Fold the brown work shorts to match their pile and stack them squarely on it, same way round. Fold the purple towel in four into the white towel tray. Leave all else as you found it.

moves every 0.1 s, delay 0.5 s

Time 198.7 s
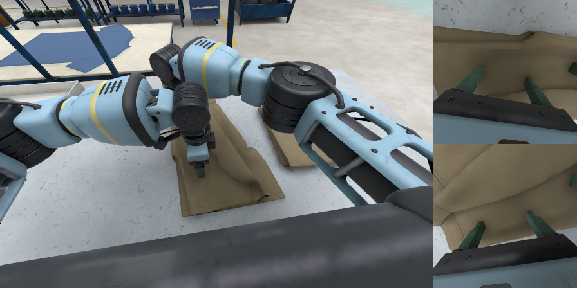C555 R472602350500600500514500401090e534542305 L487602306500600501486499599091e412548288 E492555

R513500502 L514500501
R513500502 L514500502
R513500502 L514500502500500500503
R513500502 L514500502e514497503
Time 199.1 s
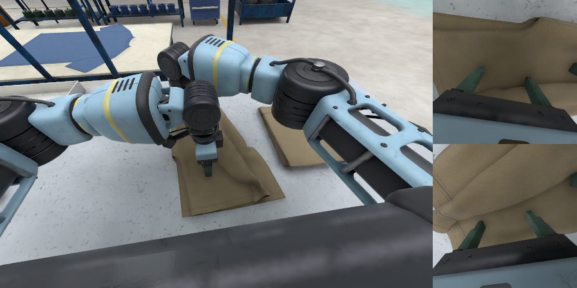C555 R477602351500600500514500401090e539542307 L492601307500600500486500599088e417548289 E492555

R514500503e513496503 L515500502e514497502
R514500503 L515500502500500499497e514498502
R515499503 L515500502
R514500502 L515500503500500500500
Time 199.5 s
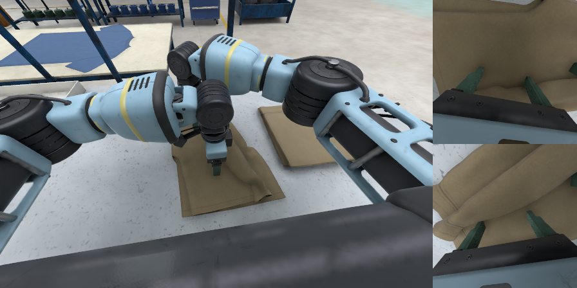C555 R483602351500600500514500401090e545542309 L498601308500600500486500599088e423548291 E492555

R514500502 L516500502
R512500502 L513500501
R508500501 L508500501
L504500501500500500503
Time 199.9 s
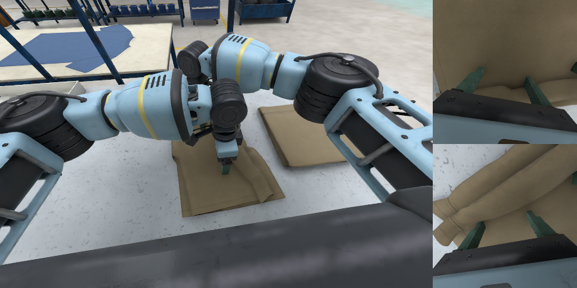C555 R489602352500600500514500401090e551541310 L505601309500600500486500599088e429547292 E492555

R501500500
R500500500 L500500500500500500497
hold
hold
